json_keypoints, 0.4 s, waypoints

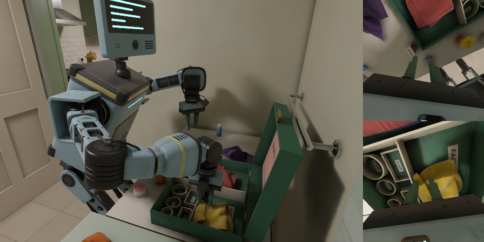R 522 -293 860, 0 1 -100, 98 -19 0, 27. L 431 10 1014, 0 0 -100, -82 -58 0, 30. Base. Camera 546 -884 1389, -17 92 -36, 98 18 0
{"right": {"points": [521.9, -293.9, 980.1, 498.8, -288.2, 860.2, 544.9, -297.1, 860.1]}, "left": {"points": [431.1, 9.8, 1134.2, 411.2, -4.6, 1014.1, 451.7, 24.1, 1014.2]}, "base": [0.0, 0.0, 0.000]}

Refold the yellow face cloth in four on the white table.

{"right": {"points": [521.7, -293.8, 963.1, 500.0, -288.5, 843.2, 543.3, -296.8, 843.1]}}
